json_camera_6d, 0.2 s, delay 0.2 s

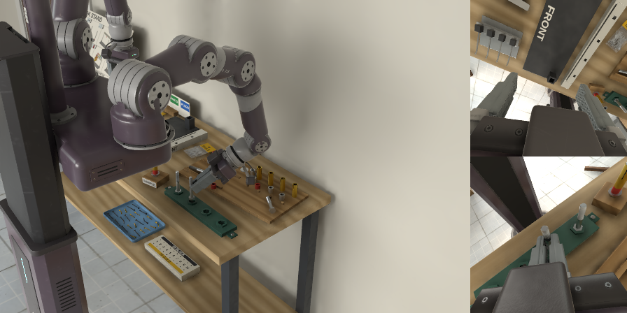R -112 85 1666, -78 60 18, -18 -50 85, 9. L -353 -238 1882, 0 86 51, 83 28 -48, 94. Base. Camera 1749, 0 -86 -52
{"right": {"position": [-0.112, 0.085, 1.666], "rotation": [-0.596, -0.628, -0.500, -0.183, -0.501, 0.846], "gripper": 0.009}, "left": {"position": [-0.353, -0.238, 1.882], "rotation": [0.555, -0.426, 0.714, 0.832, 0.284, -0.476], "gripper": 0.094}, "base": [0.000, 0.000, 0.000]}

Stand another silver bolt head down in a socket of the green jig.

{"right": {"position": [-0.113, 0.090, 1.669], "rotation": [-0.595, -0.626, -0.504, -0.191, -0.499, 0.845], "gripper": 0.000}, "left": {"position": [-0.353, -0.238, 1.882], "rotation": [0.555, -0.426, 0.714, 0.832, 0.285, -0.476], "gripper": 0.094}, "base": [0.000, 0.000, 0.000]}
